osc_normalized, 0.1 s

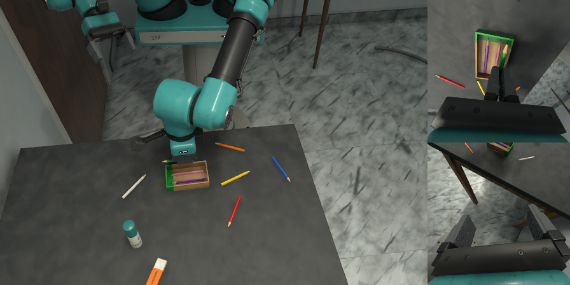R 451 -233 950, 69 42 -59, 64 -74 22, 94. L 761 -35 875, 0 0 -100, -99 -11 0, 6. Camera 1254 27 1564, -61 1 -79, 2 100 -1

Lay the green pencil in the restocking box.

[0.000, 0.000, 0.000, 0.000, 0.000, 0.000, -1.00, 0.023, 0.026, -0.022, 0.069, 0.005, 0.000, 0.99]
